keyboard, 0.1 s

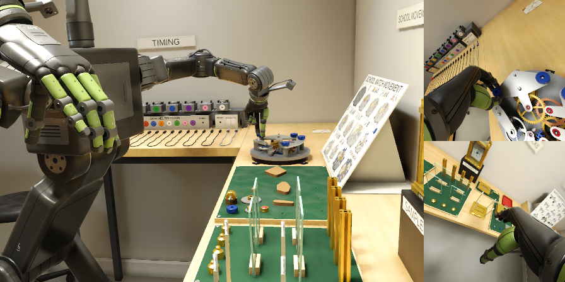R -178 90 471, 0 100 0, 93 0 -36, 96, tips 15 -12 123, 21 106 124, 4 106 125, -13 107 122, -28 104 102. L 159 279 1361, 0 100 -1, 4 -1 -100, 17, tips 16 -31 125, 23 -63 125, 6 -62 125, -10 -40 65, -21 -39 58. Base. Camera 344, -1 21 98, 100 5 0

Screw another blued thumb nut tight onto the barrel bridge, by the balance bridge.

L> e11 x15 index 0 1 -1 middle 0 1 -1 ring 0 0 -1 little 0 0 -1
